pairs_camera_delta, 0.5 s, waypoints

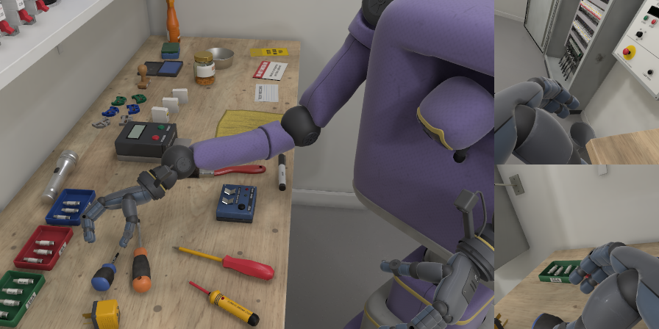R -264 138 843, -16 93 -34, -99 -15 4, 48, tips 16 8 105, 26 72 106, 7 72 106. L 194 184 608, -82 26 50, 18 -72 67, 83, tips 17 11 104, 26 -92 107, 7 -92 107. Camera 1574, 0 -81 -58

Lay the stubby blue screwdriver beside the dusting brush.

R: position x=-5 y=+55 z=-21 grip=-7 thumb thumb_x=+0 thumb_y=+2 thumb_z=+0 index index_x=+0 index_y=-2 index_z=+0 middle middle_x=+0 middle_y=-3 middle_z=+0 | L: position x=+0 y=+0 z=+0
